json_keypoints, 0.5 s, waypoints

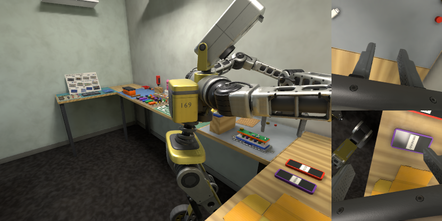R 293 -179 191, 0 0 -100, 86 -52 0, 110. L 555 121 135, 0 0 -100, 85 53 0, 36. Base. Camera -208 -716 498, 8 94 -33, 99 -10 -4
{"right": {"points": [292.8, -178.6, 310.6, 237.3, -145.4, 190.4, 348.6, -212.6, 190.7]}, "left": {"points": [555.7, 120.9, 254.7, 579.1, 135.6, 134.5, 531.5, 105.6, 134.8]}, "base": [0.0, 0.0, 0.000]}

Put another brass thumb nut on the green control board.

{"right": {"points": [292.9, -178.4, 310.6, 237.3, -145.4, 190.4, 348.6, -212.5, 190.8]}, "left": {"points": [592.7, 258.0, 174.5, 616.4, 273.4, 54.5, 569.4, 242.4, 54.4]}, "base": [-0.1, 0.0, 0.000]}
